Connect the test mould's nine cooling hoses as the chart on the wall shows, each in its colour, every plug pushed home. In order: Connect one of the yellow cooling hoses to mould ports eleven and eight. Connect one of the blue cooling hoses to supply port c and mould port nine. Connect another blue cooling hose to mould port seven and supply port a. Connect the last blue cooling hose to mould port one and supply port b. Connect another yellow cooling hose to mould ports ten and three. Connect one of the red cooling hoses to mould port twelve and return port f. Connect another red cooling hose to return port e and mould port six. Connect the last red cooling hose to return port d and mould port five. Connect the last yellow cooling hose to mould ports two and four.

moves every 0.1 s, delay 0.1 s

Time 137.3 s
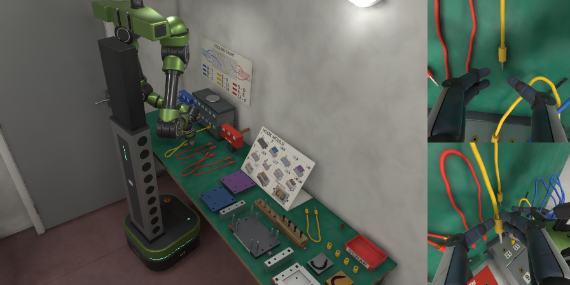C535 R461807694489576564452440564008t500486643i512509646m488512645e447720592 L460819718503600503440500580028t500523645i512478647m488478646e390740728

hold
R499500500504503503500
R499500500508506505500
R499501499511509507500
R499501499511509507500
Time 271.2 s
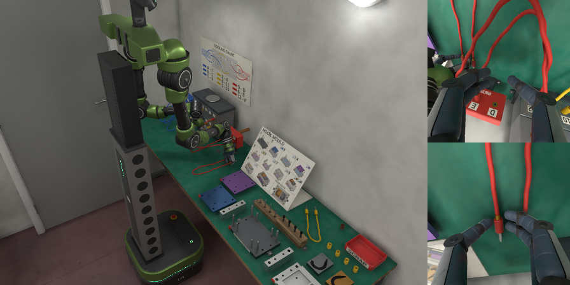C535 R527831665508600504456500590019t500482645i512518646m488517646e468749611 L488799693537593496448524582028t500523645i512478646m488478647e391750692

Rt500504500i500497501m500496500
Rt500505500i500496501m500496500
Rt500499500m500500499
Ri500496501m500501500
Ri500496500
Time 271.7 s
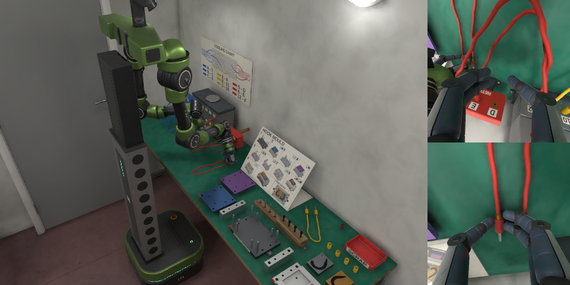C535 R527831665508600504456500590014t500484646i512515646m488515647e468749611 L488799693537593496448524582028t500523645i512478646m488478647e391750692

Ri500496500
Ri500496500
hold
Ri500496501
hold
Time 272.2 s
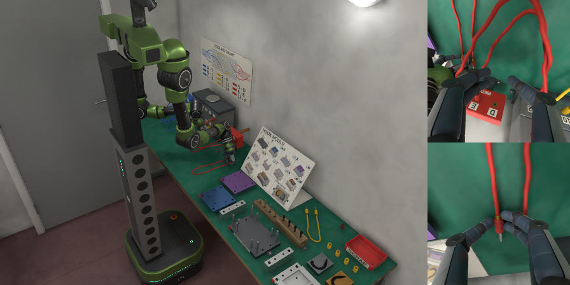C535 R527831665508600504456500590013t500484645i512512646m488515647e468749611 L488799693537593496448524582028t500523645i512478646m488478647e391750692

Rt500503499i500499500m500496499
Rt500512495i500493497m500490496
Rt500519491i500487494m500484493
Rt500520490i500485494m500483493
Rt500519491i500486494m500484493
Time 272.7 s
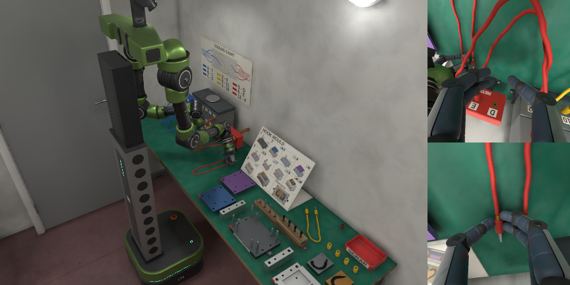C535 R527831665508600504456500590008t500486644i512510645m488513646e468749611 L488799693537593496448524582028t500523645i512478646m488478647e391750692

hold
hold
R495495494
R490487489501500501500
R482476481504499503500
R476467474510499505500 L500499497
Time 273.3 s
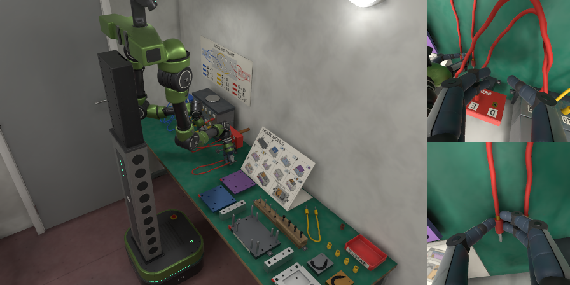C535 R526830664507600504456500590008t500487644i512510645m488513646e467749610 L488799693537593496448524582028t500523645i512478646m488478647e391750692

R477462469518499509500 L504499490500501501500
R481460466527499513500 L509499480501502503500
R486466462533499517500 L517500466502503505500
R488475457536499518500 L523500454502504507500
R488486453535499517500 L528500445502507506500
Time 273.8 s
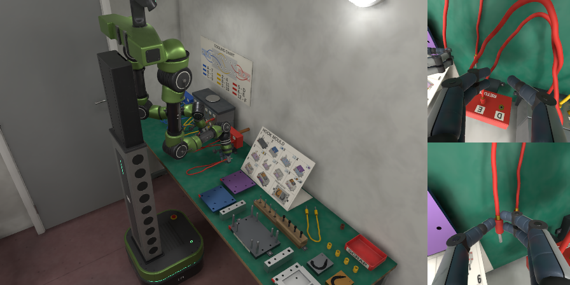C535 R518816652492595532458468585008t500487643i512511645m488513646e453750593 L491799687534594496449522583028t500523645i512478646m488478647e395750692

R488493453533500516500 L530501441501509504500
R489497460528500512500 L530505440500510504500
R491499469522500509500 L528513442501509506500
R493499481 L524528451503506511500
L518542464506502516500
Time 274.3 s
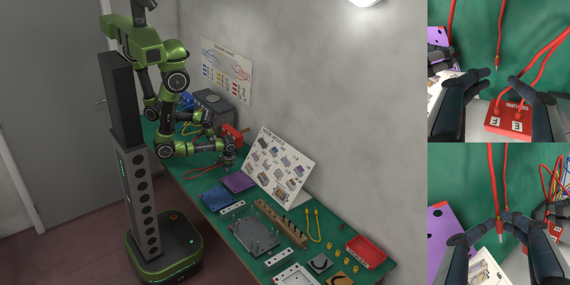C535 R514813637476572565467431565008t500487643i512511645m488513646e439748593 L502802665527596495456516588028t500523645i512478646m488478647e413749686

L508549483507499517500
L500546499507498515500
L493534511
R499499500500500500500 L490521517
L491510515501500502500
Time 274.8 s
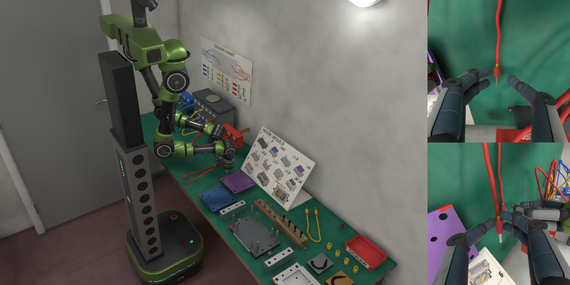C535 R514813635475570567468429562008t500487643i512511645m488513646e438748594 L505818661508600503454501589028t500523645i512478646m488478647e430744677

hold
hold
hold
hold
L498500500
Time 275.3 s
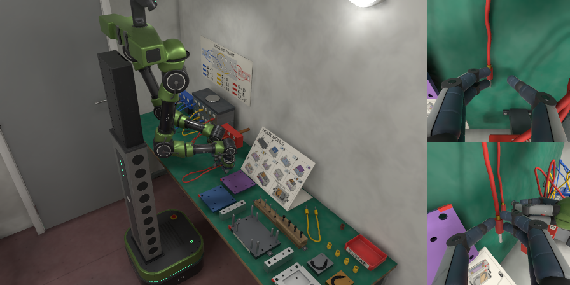C535 R514813635475570567468429562008t500487643i512511645m488513646e438748594 L503820664507600504454500589028t500523645i512478646m488478647e429744678

hold
hold
hold
R497500500 L497500501
hold
Lt500499500
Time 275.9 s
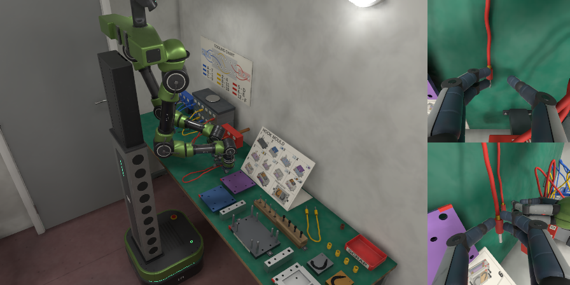C535 R514813635475570567468429562008t500487643i512511645m488513646e438748594 L503820664507600504454500589028t500523645i512478646m488478647e429745678

L498499501
R499499501
hold
hold
Lt500501500
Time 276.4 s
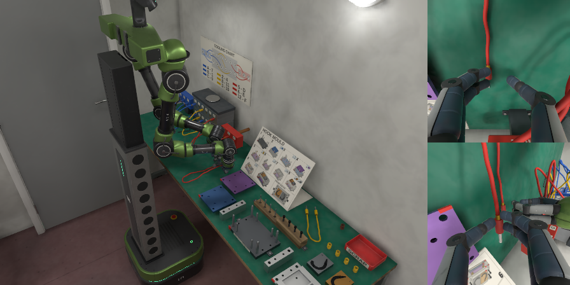C535 R513813635475570567468429562008t500487643i512510645m488513646e438748594 L502820664507600504454500589027t500522645i512478646m488478647e429745679

hold
L501499497500499500500
R498499500501501501500 L505499493500497500500
R498499500501502501500 L509499489499496500500
R499499500501503501500 L511499488499496499500
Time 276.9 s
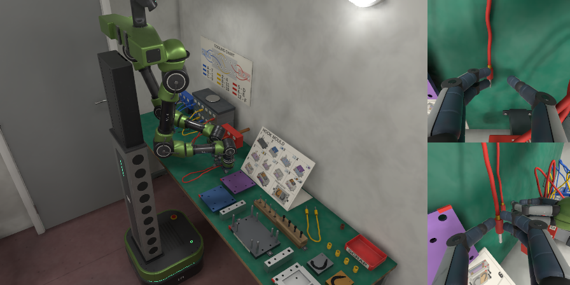C535 R513813635475569567468428562008t500487643i512510645m488513646e438748594 L503820663507600504453500588028t500523645i512478646m488478647e430744678

R499500500 L509499489499496499500
R499499500500502500500 L505499493
L502499497500499500500
R498499500
hold
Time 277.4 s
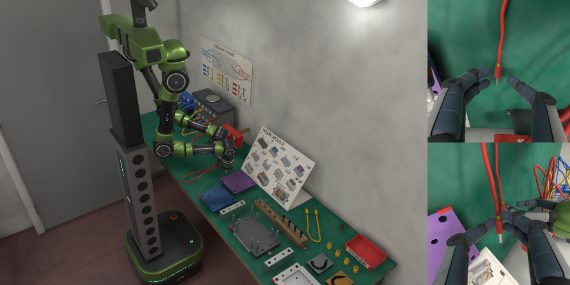C535 R513813635476569568470428563008t500487643i512510645m488513646e437748594 L506820660507600504450500586028t500523645i512478646m488478647e434742676

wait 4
L500499500
hold
hold
hold
L499509500500499500500
L499519499500498500500
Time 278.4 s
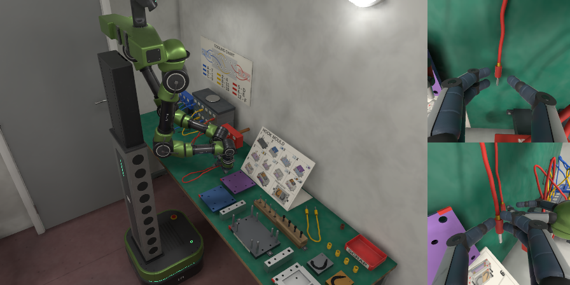C535 R513813635476569568471428563008t500487643i512510645m488513646e437748594 L507820660507600504450500587028t500523645i512478646m488478647e435742676

L499527499
L499528499t500497500i500503500m500503500
L499524499t500495498i500504499m500504499
L499519500t500497500i500502500m500503500
Lt500494498i500505499m500505499
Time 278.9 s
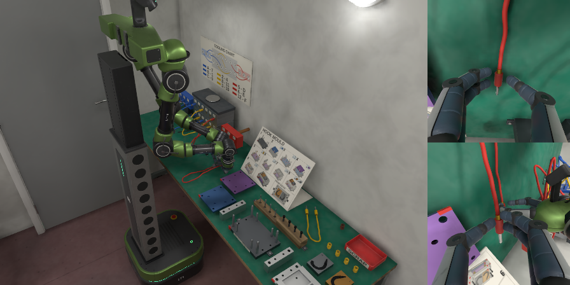C535 R513813635476569568471428563008t500487643i512510645m488513646e437748594 L507828660507600504448500586024t500521645i512480646m488480646e439740674

L498506500t500501501i500500501m500500501
hold
Lt500499501i500502501m500503500
Lt500497501i500503501m500505500
L497503502501500500500m500505500
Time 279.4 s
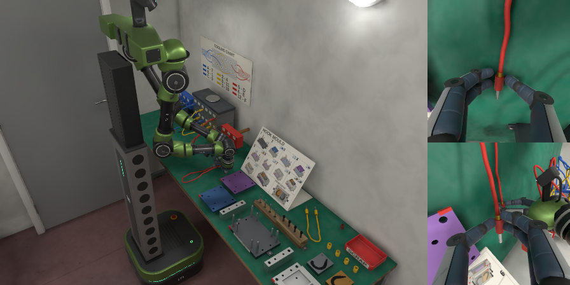C535 R513813635476569568470428563008t500487643i512510645m488513646e437748594 L507831659507600504448501586019t500519645i512483646m488482647e440739673

Lt500496500i500504500m500505500
L498503501t500495500i500504500m500505500
L498503501t500499500i500504501m500500499
Li500504501
Lt500501500i500504501
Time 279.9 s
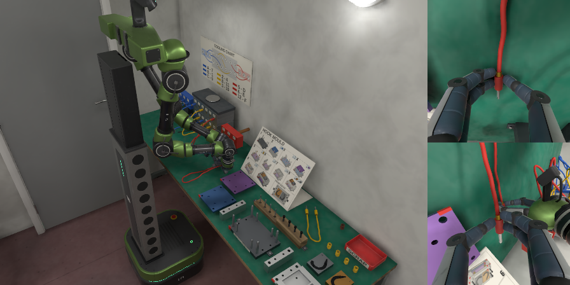C535 R513813635476569568470428563008t500487643i512510645m488513646e437748594 L507831659507600504448500586012t500516646i512486646m488487647e440739673

Li500505500
Li500505500
Lt500499499i500501500m500499500
Lt500490496i500505498m500505498
Lt500482492i500511495m500511495
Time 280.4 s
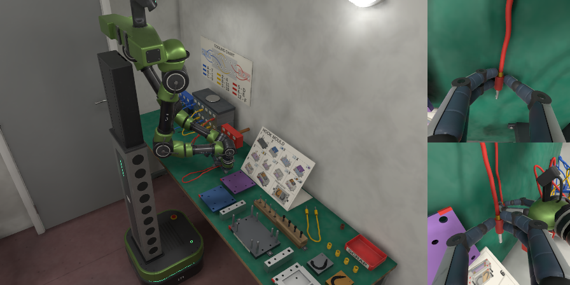C535 R513813635476569568470428563008t500487643i512510645m488513646e437748594 L507830659507600504448500586012t500517646i512490646m488486646e440739673

Lt500478490i500516493m500516494
hold
hold
L498493500
L500482498500500500500
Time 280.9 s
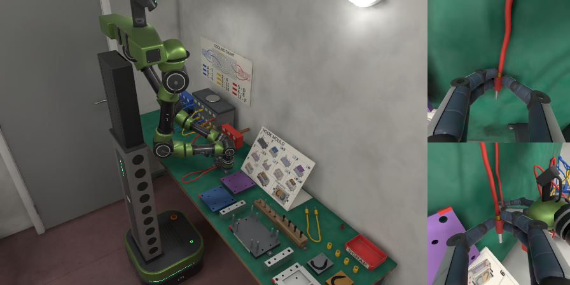C535 R513813635476569568470428563008t500487643i512510645m488513646e437748594 L507831659507600504448500586008t500513644i512490646m488487646e440739673

L501465497499499499500
L502449497497500498500
L499440501494503492500
L496434504491507486500
L493431508489510482500
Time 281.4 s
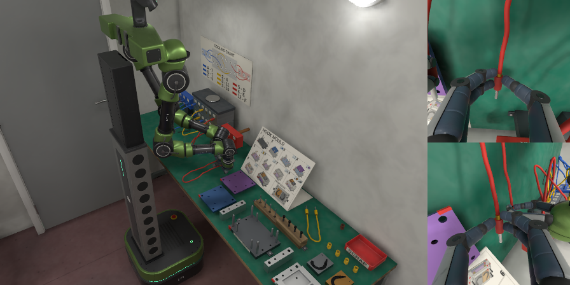C535 R513813635476569568471428563008t500487643i512511645m488513646e437748594 L508818658509600502449503586008t500513644i512490646m488487646e435742676

R499499501 L491427511489511480500
R498491503498500499500 L489428517491509481500
R498480506496499498500 L487431525493507483500
R497464511493498497500 L483445538495504487500
R495451517491497496500 L478460551498501493500
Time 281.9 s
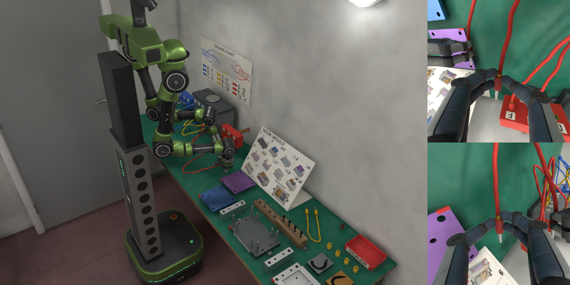C535 R513812636477570568470429564008t500487643i512511645m488513646e437748594 L506792662531594487462525589008t500513644i512490646m488487646e416749685

R492450531489497494500 L474476562500499498500
R489456545488497493500 L472488567501497502500
R486470559488497493500 L471495569501495505500
R485482567488497493500 L472498570501494506500
R484492571489496494500 L472499570501494507500
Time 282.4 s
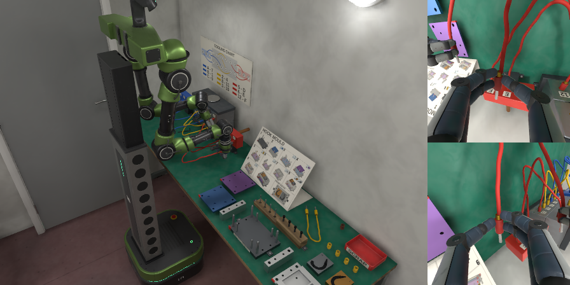C535 R511796648480581556463441572008t500487643i512511645m488513646e440748588 L497782684535592485463528588008t500513644i512489646m488487646e403750690

R484496573489496494500 L472499570501494508500
R483498573489496494500 L472499570500494509500
R483498574489497493500 L472499570499493509500
R483499573489497493500 L472500570498493509500
R483501572489497493500 L472502569497493509500
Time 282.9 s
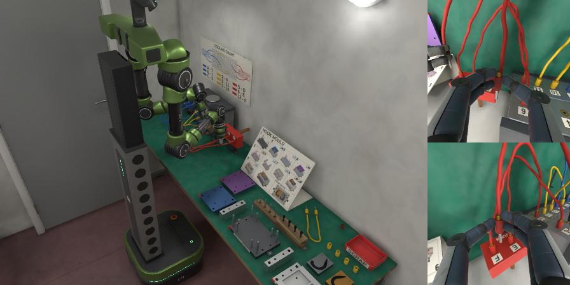C535 R505794674485590542455457578008t500487643i512511645m488513646e457750595 L487782711527596487453525585008t500513644i512489646m488487646e399750691

R485512563489496493500 L475514561496494507500
R488525551489497494500 L480528549496496505500
R496528537491498495500 L491531535
R505522525 L502524524499499501500
R508512514498499498500 L507513514
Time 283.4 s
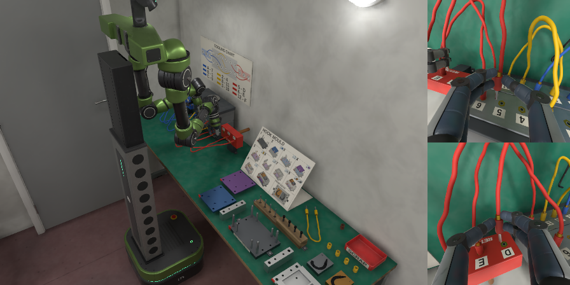C535 R501800697492596527449473582008t500487643i512511645m488513646e465748616 L479788733519597483446525580008t500513644i512489646m488487646e401750692

L506506507
hold
hold
hold
hold
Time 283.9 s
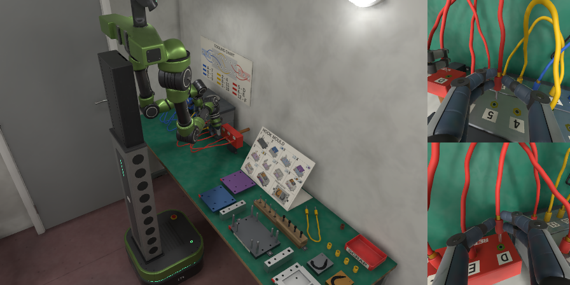C535 R503803701494597525448475582008t500487643i512511645m488513646e467747620 L480792737519597483445525580008t500513644i512489646m488487646e404750693

hold
R500500499 L500499499
R501500498 L501499498
hold
L500499498
hold
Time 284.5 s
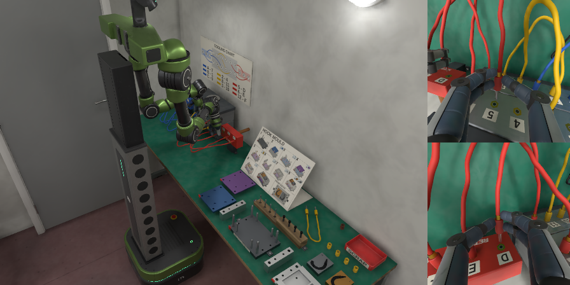C535 R503803701494597525448475582008t500487643i512511645m488513646e467747620 L481792737519597483445525580008t500513644i512489646m488487646e404750693

hold
R504498501499498501500 L503498502500502500500
R508497504498497502500 L507498504500503500500
R511497506498496502500 L510497506500503500500
R512498507 L511498506500503500500
R510499506 L510499506
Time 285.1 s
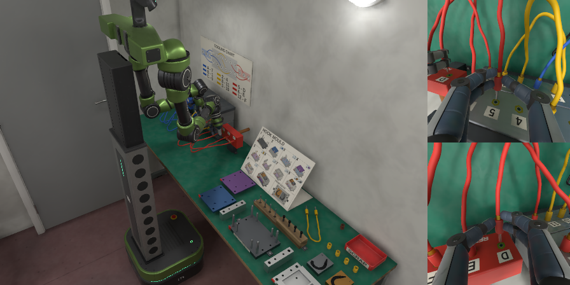C535 R505803702492597524446476581008t500487643i512511645m488513646e468747622 L482791738519597483447525581008t500513644i512489646m488487646e406750694

R509499505 L508499505
L505499503
hold
hold
hold
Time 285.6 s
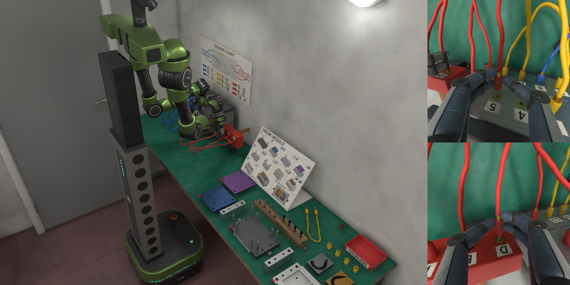C535 R508803704491597523445476580008t500487643i512511645m488513646e470746625 L485791740519597483448525582008t500513644i512489646m488487646e409750696

R504499502t500522489i500482492m500481492 L504499502t500478488i500520490m500519491
R508499504501500501500t500529483i500477488m500475488 L508499504t500471482i500526486m500525487
R511499507t500529482i500476487m500474487 L512499506t500470481i500527485m500526487
R513499508t500529482i500475487 L514499507
R515499510 L515499509
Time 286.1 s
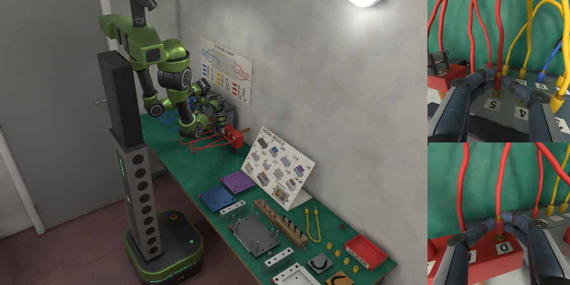C535 R510803705490597523445475580007t500488643i512511645m488513646e471745627 L487791741518597482448525582006t500512643i512489646m488487646e410749697

R515499509 L515499509
R514498509 L515498509
R514498509 L515498509
R514499510 L515499508
R514499509 L513499507
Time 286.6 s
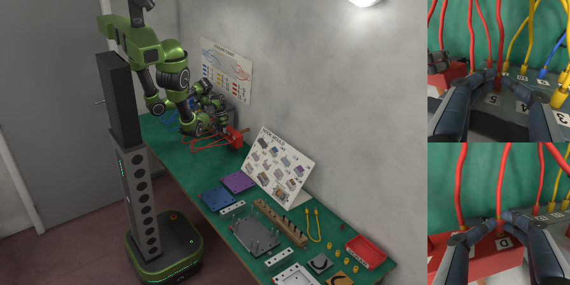C535 R512803706489597523445475580007t500489642i512511646m488513646e473744630 L490791743518597482448525582006t500512643i512489646m488487646e415749699

hold
R507498505
hold
hold
R505498503 L506498502
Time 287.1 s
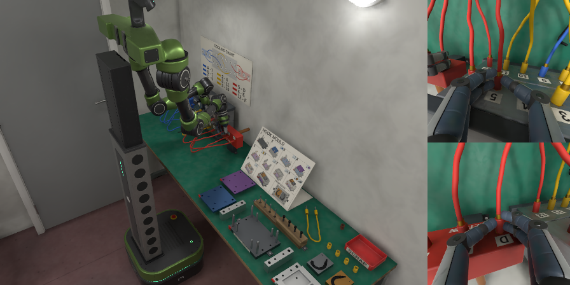C535 R513803707489597523445475580006t500489642i512511646m488513646e474743631 L491791743518597482448525582006t500512643i512489646m488487646e416748700

R502499501 L503499500
R499499499 L500499499
R497499498 L498499497
L497499497
R498499498
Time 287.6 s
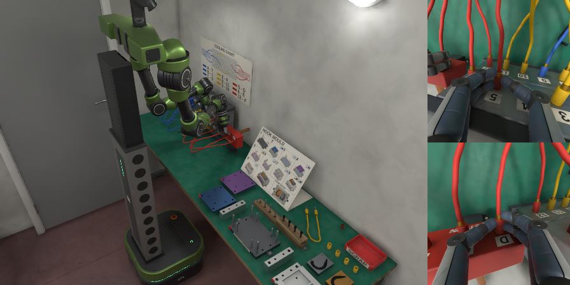C535 R513803707490597524445475580006t500489642i512511646m488513646e473744630 L490791743518597482448525582006t500511643i512489646m488487646e415749699

R498499498
hold
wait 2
Rt500527484i500475487
Rt500519490i500483491m500481491 Lt500480489i500519490m500518491
Rt500502499i500498498m500496497 Lt500497498i500502497m500503497
